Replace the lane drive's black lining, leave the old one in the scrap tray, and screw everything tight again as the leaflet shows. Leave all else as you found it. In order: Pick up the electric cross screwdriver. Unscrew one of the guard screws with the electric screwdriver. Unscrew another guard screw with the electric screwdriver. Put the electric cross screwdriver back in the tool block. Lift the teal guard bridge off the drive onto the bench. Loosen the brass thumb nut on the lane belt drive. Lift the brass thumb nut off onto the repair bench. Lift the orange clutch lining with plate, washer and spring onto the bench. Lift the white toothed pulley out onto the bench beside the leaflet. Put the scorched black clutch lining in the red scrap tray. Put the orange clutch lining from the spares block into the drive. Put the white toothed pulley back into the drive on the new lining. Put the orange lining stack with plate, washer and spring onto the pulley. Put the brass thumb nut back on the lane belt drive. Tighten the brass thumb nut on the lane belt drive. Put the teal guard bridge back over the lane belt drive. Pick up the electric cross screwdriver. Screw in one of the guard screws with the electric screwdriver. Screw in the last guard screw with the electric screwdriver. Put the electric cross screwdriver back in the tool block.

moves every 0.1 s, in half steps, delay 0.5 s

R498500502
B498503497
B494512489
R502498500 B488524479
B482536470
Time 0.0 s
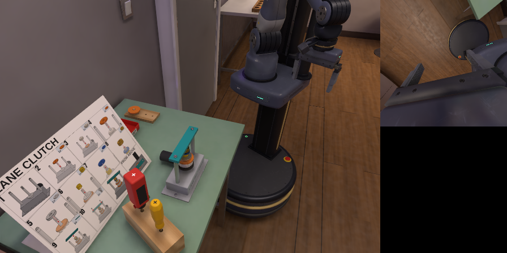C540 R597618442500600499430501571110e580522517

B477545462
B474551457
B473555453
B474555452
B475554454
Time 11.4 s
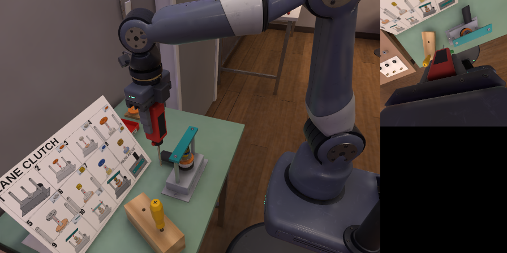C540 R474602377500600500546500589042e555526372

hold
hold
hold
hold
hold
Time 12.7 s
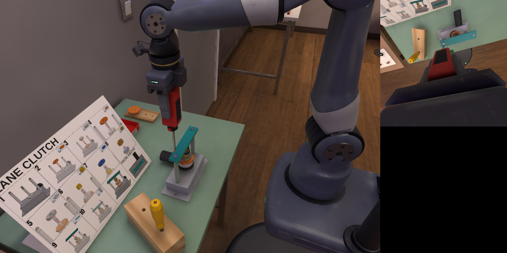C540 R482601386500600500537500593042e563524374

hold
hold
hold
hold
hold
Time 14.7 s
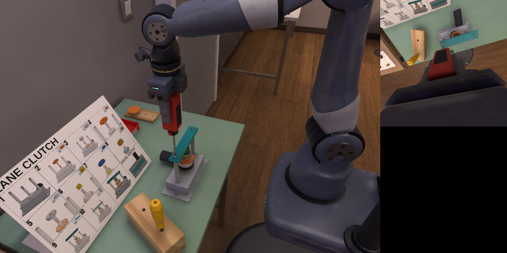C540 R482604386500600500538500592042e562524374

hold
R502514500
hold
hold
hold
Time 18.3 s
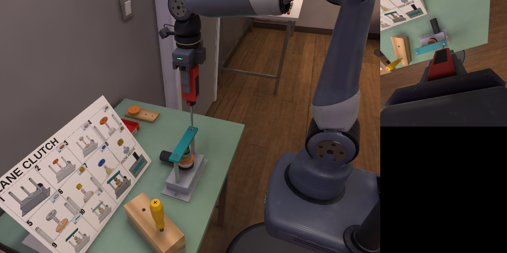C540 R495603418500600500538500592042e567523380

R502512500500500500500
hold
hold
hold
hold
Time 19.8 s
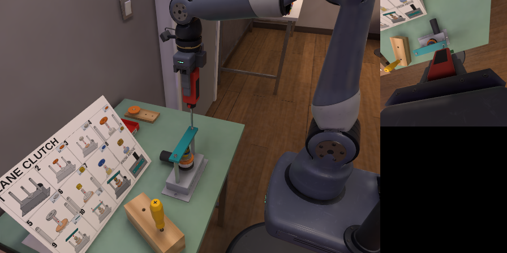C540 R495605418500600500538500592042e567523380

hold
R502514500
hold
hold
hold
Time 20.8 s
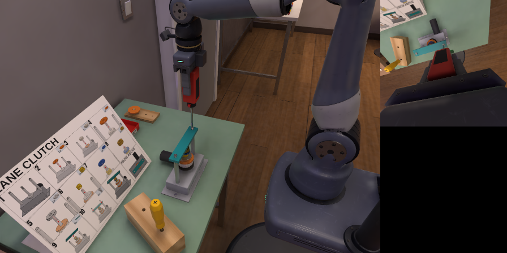C540 R495604418500600500538500592042e567523380

hold
hold
R502496500
R500474500
R495444491500506500500
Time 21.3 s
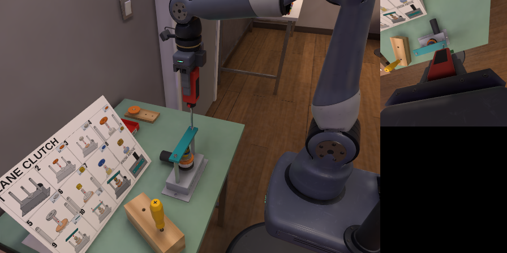C540 R495604418500600500538500592042e567523380

R489430478500510500500
R474442456500512500500
R463464438500512500500
R455490422500514500500
R452508418500514500500
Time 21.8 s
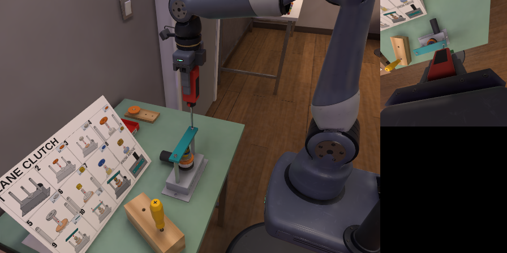C540 R495602418500600500538500592042e567523380

R450520416500514500500
R452528418500514502500
R454534418500514502500
R455538421498514500500
R453542422498514500500
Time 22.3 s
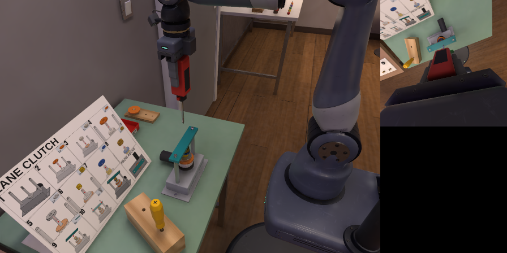C540 R487591405500600500549499587042e566523377

R453546422500514502500
R457548425500514502500
R458552427500514502500
R463560438500514500500
R470566447500514500500
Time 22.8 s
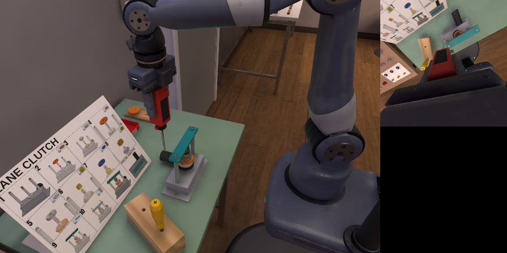C540 R475598384500600501559499581042e556525374

R481556467500510502500
R494542485498506502500
R500520498498504500500
R502506502500502500500
hold
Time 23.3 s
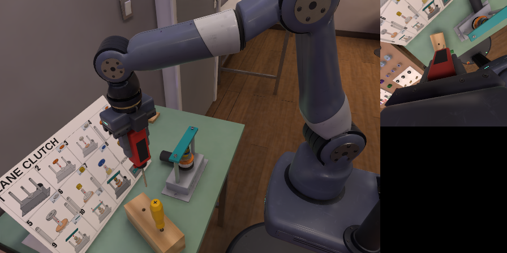C540 R461614362501600501570499572042e542531368

hold
hold
hold
hold
R504510501
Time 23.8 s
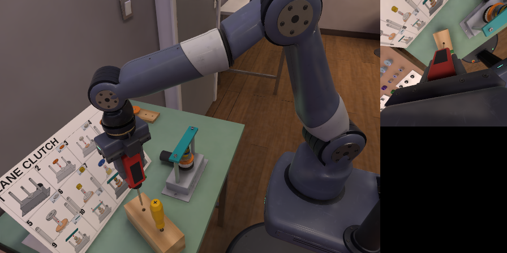C540 R458624357501600500574500567042e536534366

R504524501
R504526501
R504522503
R504518503
R502516502
R502514500
R504512501
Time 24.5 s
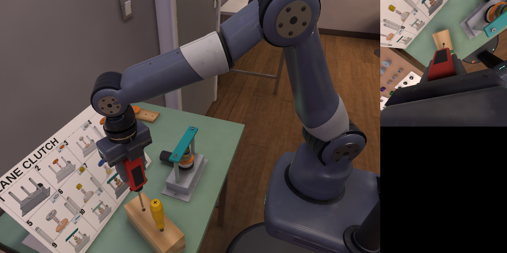C540 R458627357500600500574500567042e536535366

hold
hold
hold
R502522502
R502548502
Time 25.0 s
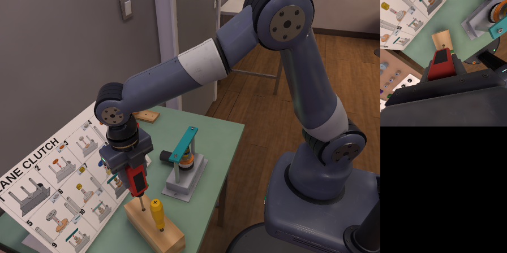C540 R458633357500600500574500567042e534536365

R502554502
R502542500
R504524501
R502506500
R502498502
hold
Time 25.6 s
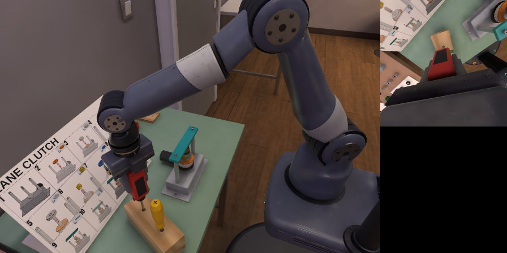C540 R458639357500600500574499567042e531538365

hold
R502498500500500500516
hold
hold
hold
hold
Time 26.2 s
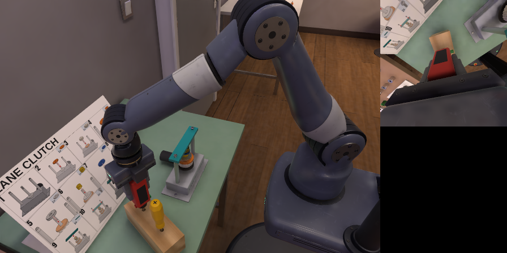C540 R458646357500600500574500567042e528540365

hold
R504490503
R504472503
R502444500
R500418500
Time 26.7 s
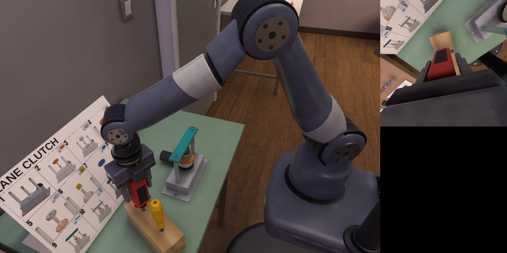C540 R458645357500600500574499567058e528540365

R505408505500508500500
R510412514500522500500
R520432529500534500488
R533464547500540500500
R547494566500544500500
R555518577500550500500
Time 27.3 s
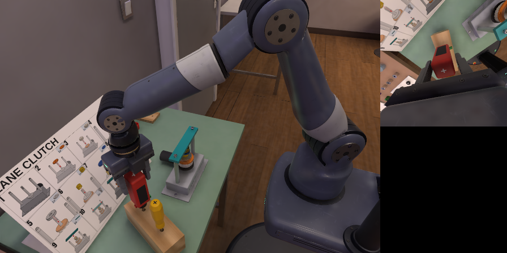C540 R458635357500600500574500567058e533537365

R559532582500554500500
R559536582500556500500
R559538582502556500500
R557540579502554498500
R552544572502552498500
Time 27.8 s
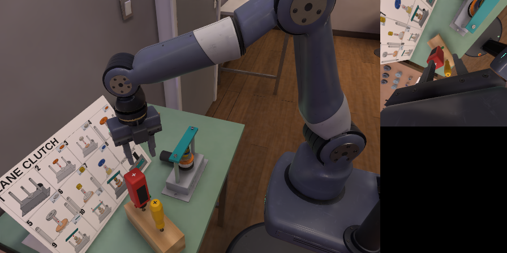C540 R465621367500600500591500542046e543530370

R547554566500552500500
R534556545500540500500
R517548521502522500500
R505536507502510500500
R502518500
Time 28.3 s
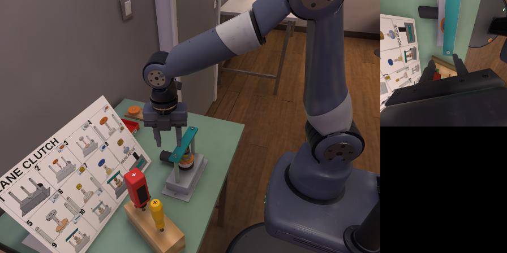C540 R479630386500600500600500497046e551527377

R502506500500500500460
R502500500500500500460
R500498500500500500460
R500498500500500500465
hold
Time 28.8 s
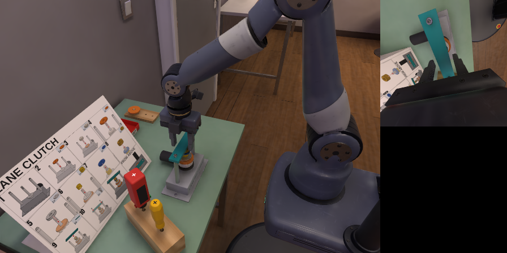C540 R487643398500600500593500462046e548529381

hold
hold
hold
R502496502
R502492502
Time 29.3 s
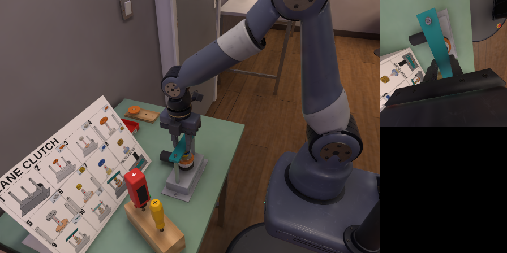C540 R487645398500600500592500462031e547529381

R502488500
R502486500
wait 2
R500498500
hold
R502496500
R499486506500502500500
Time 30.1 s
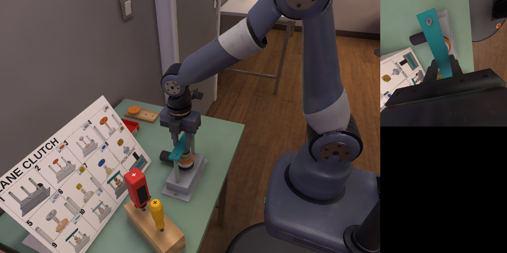C540 R487643399500600500592500462031e548529381

R495474518500504500500
R486480540500506500500
R477496561500510500500
R469518582500512500500
R464532594502514500500
R461542595502516500500
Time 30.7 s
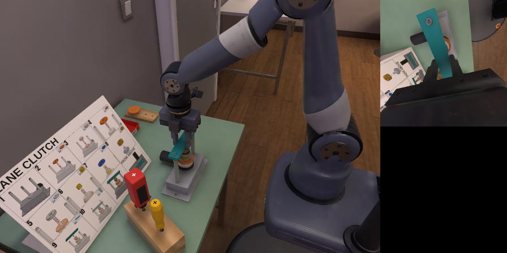C540 R487642399500600500592500461031e549529381

R464548592502514502500
R467560588502514502500
R470568580502516500500
R473582571500516500500
R477590557500514502500
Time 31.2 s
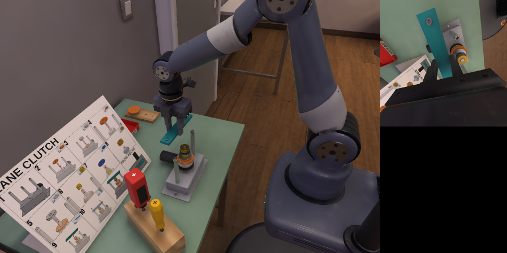C540 R480643417501600500588499452031e542534390

R484596540502514502500
R490596527502514500500
R496578512502510500500
R500552502502506500500
R502526498
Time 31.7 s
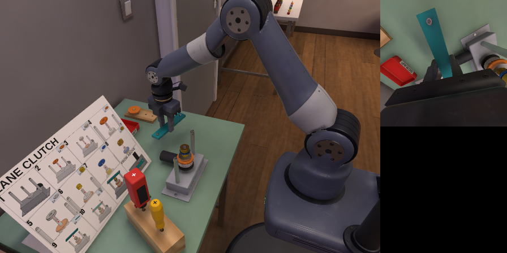C540 R471660439501600499580499440031e527549405

R502512500
hold
hold
R502502500500500500514
R502502500500500500512
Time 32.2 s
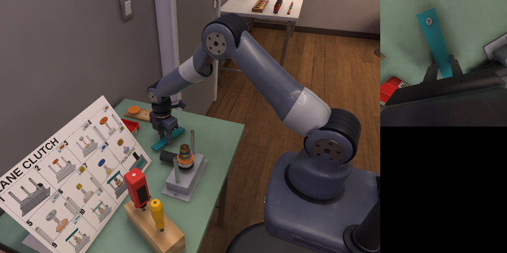C540 R468682446501600500574500432031e519564413

hold
hold
R500490500500502500500
R500470500500506500500
R503440496500516500497
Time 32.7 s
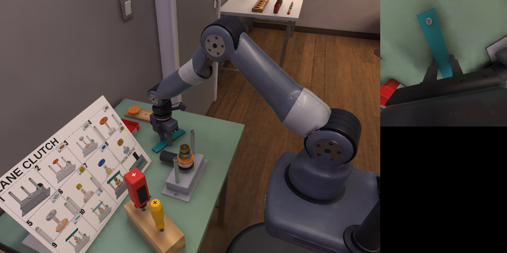C540 R469684446500600500574500432035e518565413

R506410489500528500500
R511396477500534500500
R519398464500536500500
R526410447500538500500
R535424428500538498500
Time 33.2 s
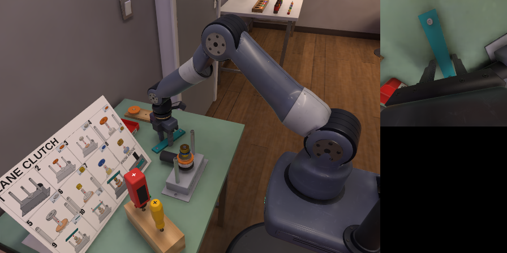C540 R468681446500600500572500431043e519563413

R541442415500538498500
R544450408500538500500
R546458406498538500500
R549462402498538500500
R544480411500536498500
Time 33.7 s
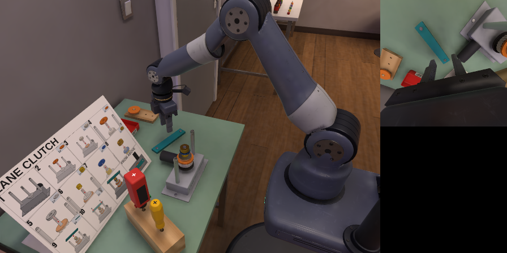C540 R472656438499600500548501412040e530546403

R535504426500530498500
R524526449498522500500
R513540478498514500500
R505536493500508500500
R502520500
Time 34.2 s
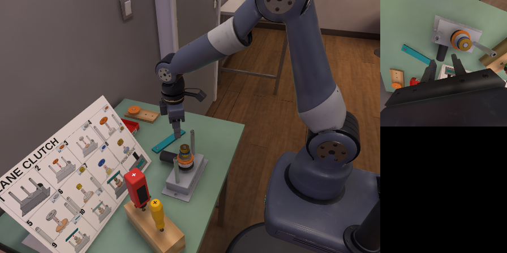C540 R483643413500600500514500401040e544532388

R502506500
hold
hold
R502500500500500500460
hold
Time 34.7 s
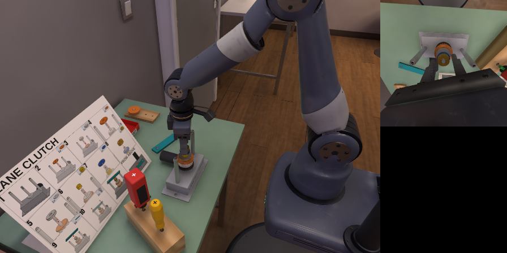C540 R489649402500600500496500400040e545531383

hold
R500498500
hold
hold
R500498500498452500500
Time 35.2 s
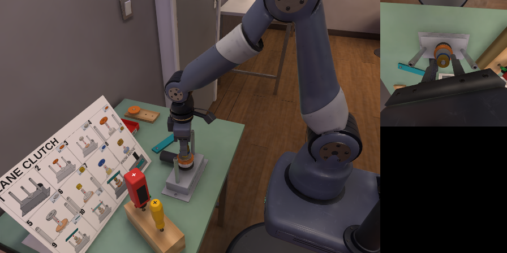C540 R489650402500600500495500400032e545531384

R500498500498402500500
R500498500498380500500
R500498498498380502500
R500498498496380499500
R500498498496380499500
R502498498498380500500
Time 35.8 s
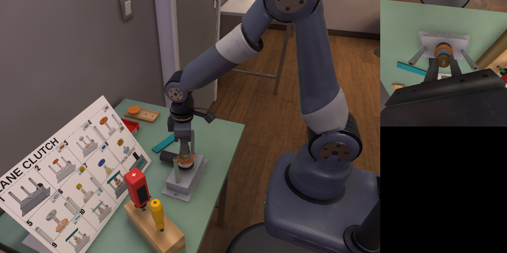C540 R489650402500600501508500400028e544531384

R502498498498382500500
R502498498498382500500
R502498498498382500500
R502498498498380500500
R502498498498382500500
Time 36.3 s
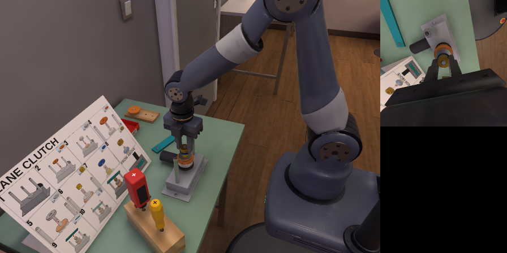C540 R489650402500600501588500452028e545531384

R504498499498382500500
R504498501498382500500
R504498501496380499500
R504498501498380500500
R504498501498382500500
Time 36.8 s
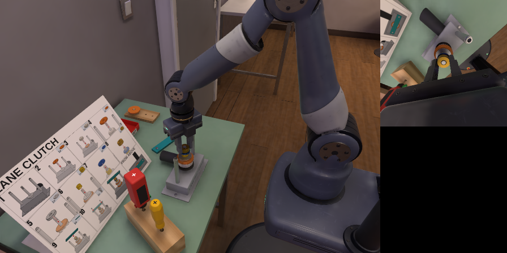C540 R489650402500600501576500565028e545531384

R504498501498382500500
R504498501498382500500
R504498501498380500500
R502498502498382500500
R502498502498384498500
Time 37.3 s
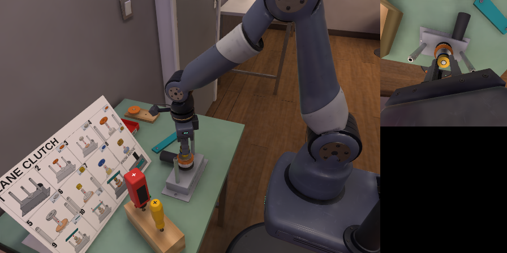C540 R489650402499600500476499597028e545531384

R502498502500380500500
R502498502500382500500
R502498502500382500500
R502498502500390500515
R502498502500430500509
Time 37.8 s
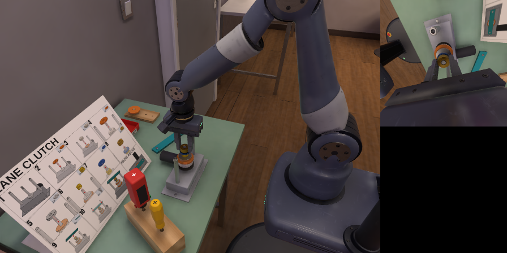C540 R489650402499600500406499534028e545531384

hold
R502498500500496500500
R502500500500508500500
R502500500500548500500
R502500498500592500500
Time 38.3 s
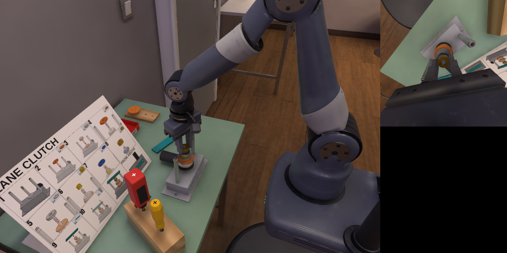C540 R489650402500600500434500425029e545531384

R502498498500614500500
R502498500502616500500
R502500500502616500500
R500500500502620500500
R500498500500618500500
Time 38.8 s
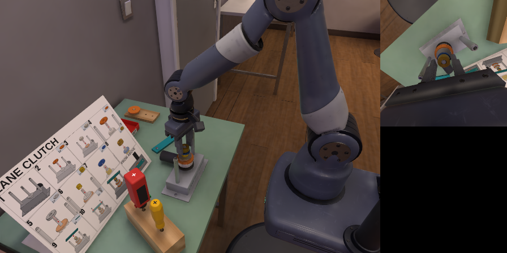C540 R489650402500600500437500422037e545531384

R500498500500618500500
R502498500500618498500
R502500500500618498500
R502500500502618500500
R502500500502620500500
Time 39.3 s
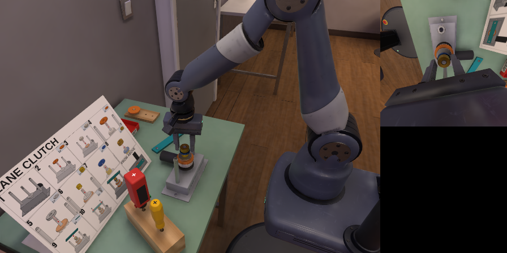C540 R489650402500600500404500527037e545531384

R502498500500616500500
R500498502500616500500
R500498502502618500500
R502500500502618498500
R502500498500618500500
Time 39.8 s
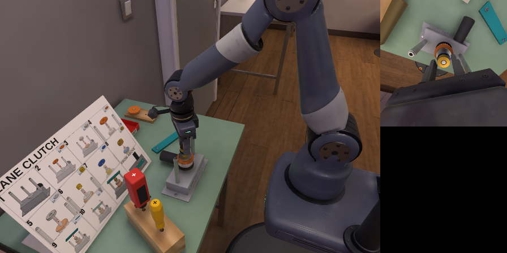C540 R489650402500600500481500598037e545531384

R502500500500618500500
R502498500500618500500
R502498500502618500500
R502500500502618500500
R502500500500612500463
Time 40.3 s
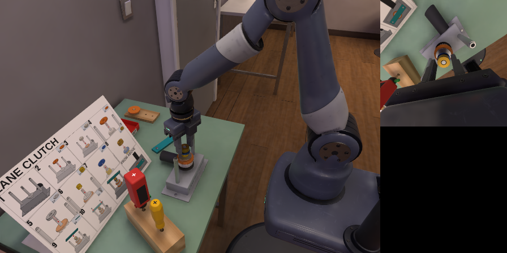C540 R489650402500600500578500562037e545531384

R502498502500568500500
R502498502500524500500
hold
R502498500500492500500
R502498500500450500500
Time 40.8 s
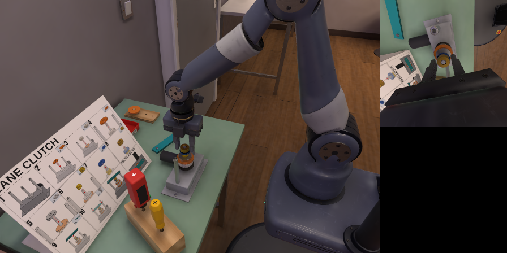C540 R489650402500600500595500469037e545531384

R500498500500408500500
R500498500500386500500
R500498498498380500500
R502498500498382500500
R502498500498382500500
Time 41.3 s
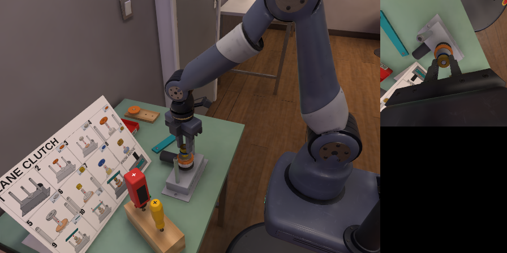C540 R489650402500600500575500434028e545531384

R502498500498382500500
R502498498498384500500
R502498498498382500500
R502498500498380500500
R502498500498380500500
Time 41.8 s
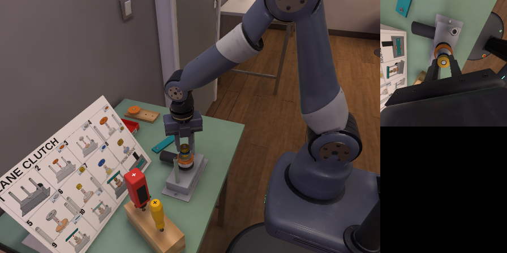C540 R489650402500600500596500527028e545531384

R502498500496382499500
R502498500496382499500
R502498500498384500500
R504498501498384500500
R504498501498382500500
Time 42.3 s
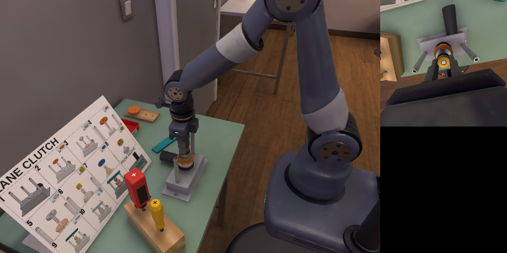C540 R489650402500600501520499598028e545531384

R504498501498380500500
R502498500498380500500
R502498500498382500500
R502498502498384500500
R502498502498382500500
